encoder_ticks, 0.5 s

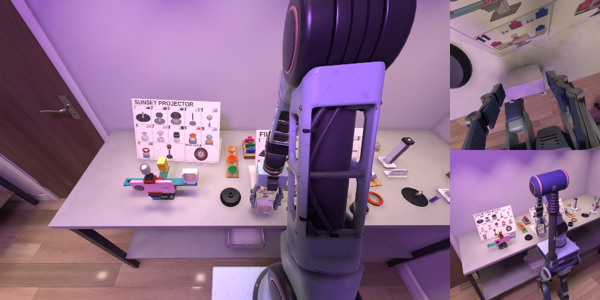R joints -11 25 -16 133 12 34 -10, 330 -17 62, -17 2 -99, -9 -100 0, 72. Torso joints 407. Base. Head 0 46. Camera 1 135 695, 70 0 -72, 0 -100 0
1928,2333,1872,3557,2187,2430,1937,72,407,0,0,2048,2048,2569

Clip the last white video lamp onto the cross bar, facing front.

1929,2333,1872,3558,2188,2427,1937,32,407,0,0,2048,2048,2568
